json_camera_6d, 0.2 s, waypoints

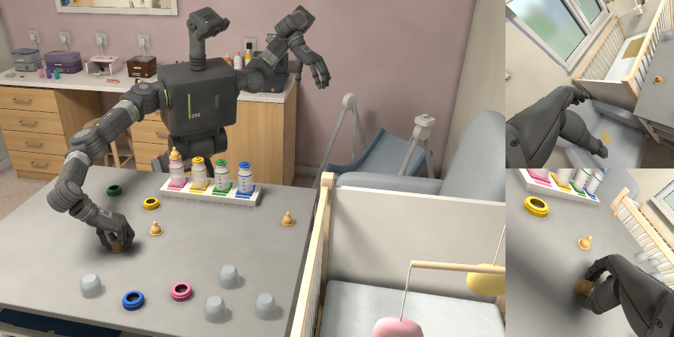R -404 223 1347, 2 88 48, 96 -14 23, 33, tips 15 22 124, 23 71 125, 6 69 125, -10 41 66, -21 39 60. L 199 -298 1604, 12 93 35, -60 -20 77, 96, tips 15 12 123, 21 -106 124, 4 -106 125, -13 -107 122, -28 -104 102. Base. Camera 848, -2 -88 -47
{"right": {"position": [-0.404, 0.223, 1.347], "rotation": [-0.266, -0.458, 0.848, 0.964, -0.141, 0.226], "gripper": 0.033, "thumb": [0.015, 0.022, 0.124], "index": [0.023, 0.071, 0.125], "middle": [0.006, 0.069, 0.125], "ring": [-0.010, 0.041, 0.066], "little": [-0.021, 0.039, 0.060]}, "left": {"position": [0.199, -0.298, 1.604], "rotation": [-0.787, 0.305, -0.537, -0.605, -0.205, 0.770], "gripper": 0.096, "thumb": [0.015, 0.012, 0.123], "index": [0.021, -0.106, 0.124], "middle": [0.004, -0.106, 0.125], "ring": [-0.013, -0.107, 0.122], "little": [-0.028, -0.104, 0.102]}, "base": [0.000, 0.000, 0.000]}

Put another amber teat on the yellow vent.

{"right": {"position": [-0.404, 0.224, 1.348], "rotation": [-0.266, -0.448, 0.854, 0.964, -0.139, 0.227], "gripper": 0.025, "thumb": [0.015, 0.026, 0.124], "index": [0.023, 0.067, 0.125], "middle": [0.006, 0.064, 0.125], "ring": [-0.010, 0.041, 0.066], "little": [-0.021, 0.039, 0.059]}, "left": {"position": [0.199, -0.298, 1.604], "rotation": [-0.787, 0.298, -0.540, -0.606, -0.207, 0.768], "gripper": 0.096, "thumb": [0.015, 0.012, 0.123], "index": [0.021, -0.106, 0.124], "middle": [0.004, -0.106, 0.125], "ring": [-0.013, -0.107, 0.122], "little": [-0.028, -0.104, 0.102]}, "base": [0.000, 0.000, 0.000]}
